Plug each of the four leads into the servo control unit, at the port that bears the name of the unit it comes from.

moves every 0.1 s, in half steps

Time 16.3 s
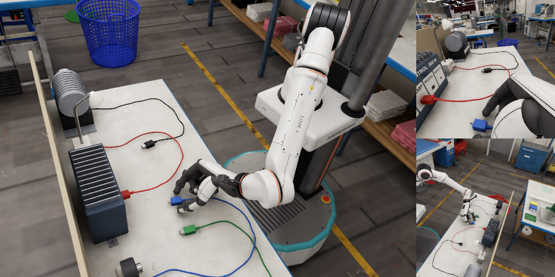C544 R501700393436575486478500598023t521535677i522598678m509562605r486557594l470555584e584591447

hold
hold
hold
R500502503t499506500i500495500
R500500503
R500498503i500494500
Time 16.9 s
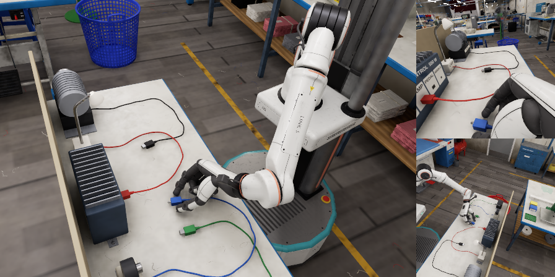C544 R501700393436575485478500597017t523540677i522594678m509562605r486557594l470555584e584591447

Rt499506500i500494500
Ri500494500
Rt499505500i500494500
Rt499506500i500494500
Rt499506500i501494500
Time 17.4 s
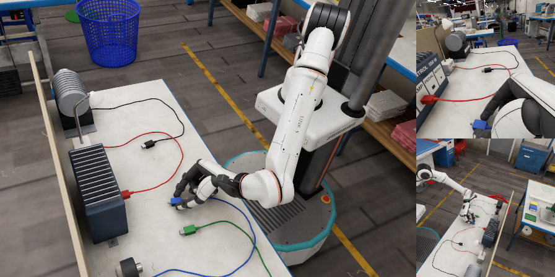C544 R501700393436575485478500598006t522547677i522586679m509562605r486557594l470555584e584591447

Rt499506500i501494500
Rt499506498i501494498
Rt500514495i502486495m500500496r500500496l500501497
Rt501522492i503478492l501500496
Rt500517494i502484494m500500495r500500496l501501496
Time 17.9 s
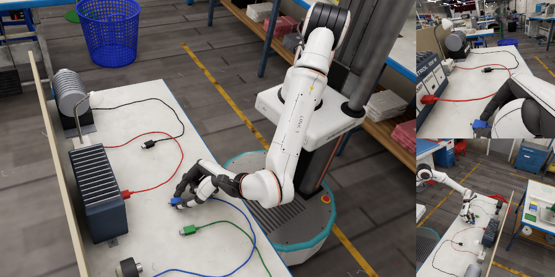C544 R501700393436575486478500598003t523548677i522584678m509562602r486557590l470556581e584591447

Rt500510497i501490497m500500495r500500496l501501496
R500496503r500500496
R495480507m500500496r500501496l500501497
R486460512499498498500m500500496r500501496l500501497
R462446530499494498500
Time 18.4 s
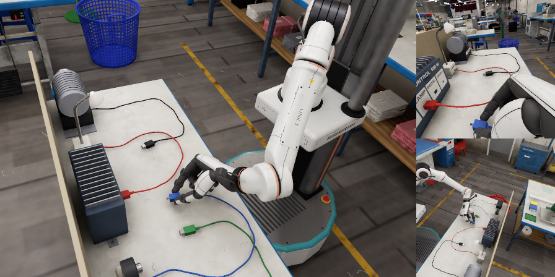C544 R499695395436576484477501597004t522548677i522584678m509563595r486558584l470558576e584589449

R437444546500490500500m500500496r500501496l500501497
R420454557501486502500m500500496r500501496l500501497
R413468558501484502500t501513496i502488496m500500496
R410484558501486502500t501515495i502485495m500501497r499502498
R408492555501486502500t501517495i503483494l500501499
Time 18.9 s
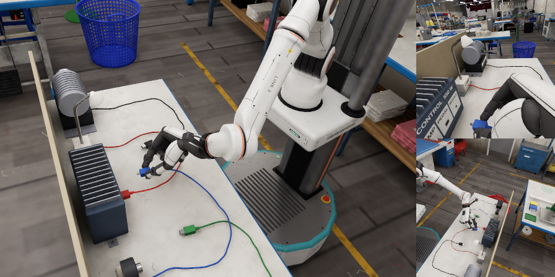C544 R478686408439576478465499594004t522548677i522584678m509563590r486559580l469559573e578580462

R420502545498488501500t501519494i503481493r499502499
R431510533498490501500t502521493i504479492
R450516516t502523492i504478492m500500499
R470514505i504479492
R487506500
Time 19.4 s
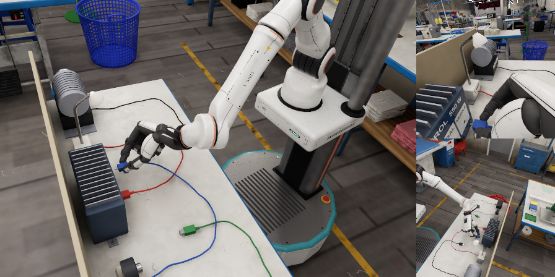C544 R461689414441576473458500591004t522549676i523584678m510564589r486561580l469560572e570581466

R496502501t502519494i503481493
Rt501512497i501488496r500501499
Rt501510498i501490497
hold
R494498500500504500500t501511497
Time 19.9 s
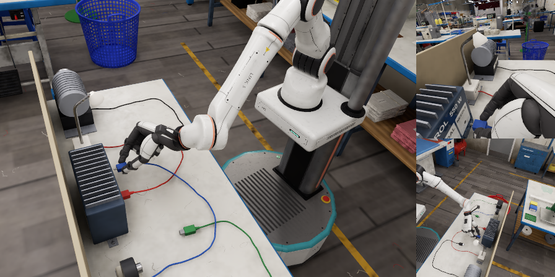C544 R461690414440576473459500591005t522548677i523584678m510564589r486561579l469560572e570582465

R486498496502508499500i501490497
R485498495
R489500496t501512496i501489496
R492498497t501510497i501490497
R493496498
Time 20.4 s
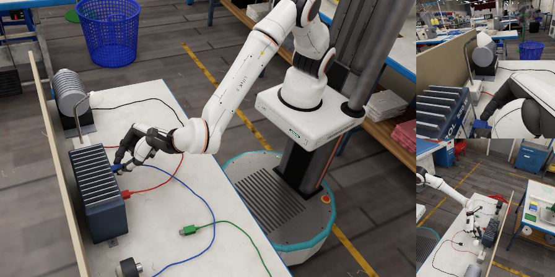C544 R457690413440576476462499592005t522548677i522584678m510564589r486561579l469560572e568585463

R496498501
R496498501t502511497i502488497
Rt502513496i502486496
Rt503516495i503484494
Rt503518495i503482494
